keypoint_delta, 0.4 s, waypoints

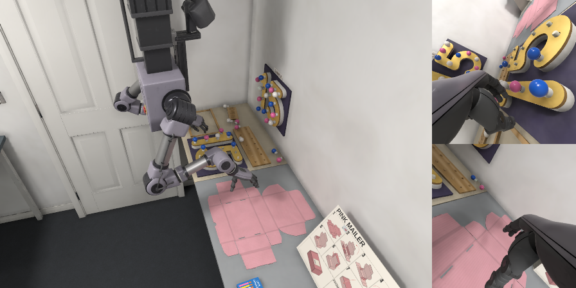R 114 1118 1041, 4 99 -11, 92 0 39, 96, tips 15 -12 123, 26 105 124, 5 106 125, -16 106 122, -40 102 103. L -116 1187 1603, 34 90 29, -89 20 41, 40, tips 15 -19 124, 23 -74 125, 5 -74 125, -11 -40 66, -27 -38 59. Base. Camera 2082, -1 63 78, 100 2 0

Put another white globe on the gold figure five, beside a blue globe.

R500500500t500500500 L548493570476516446477514496t500500500i500500500m500500500r500500500l500500499 B500500500
